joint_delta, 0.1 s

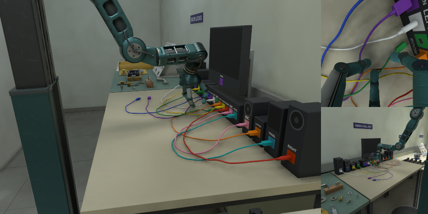R joints 0 19 74 36 -98 67, 500 66 894, 18 -1 -98, 39 -92 8, 35, tips 0 -17 152, 38 22 153, -14 8 152. Torso joints 825. Base. Camera 84 -891 1210, 25 92 -30, 96 -27 -3

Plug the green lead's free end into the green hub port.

R499490516495510493499t500500499i500499500m500500500 B500500500
